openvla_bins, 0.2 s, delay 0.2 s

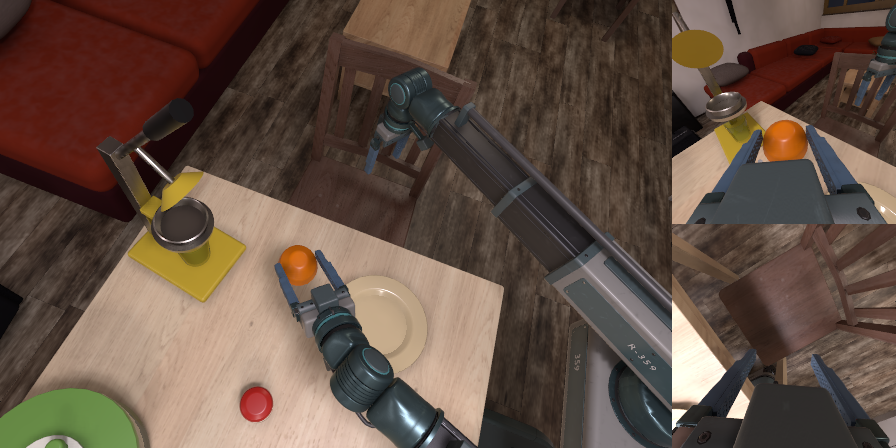R 116 -155 1016, -12 46 88, 80 -47 36, 80. L -62 70 716, -40 -56 73, 91 -29 29, 63. Camera 1648, 12 -47 -88

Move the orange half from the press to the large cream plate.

128 128 128 128 128 128 255 165 140 128 123 139 150 194
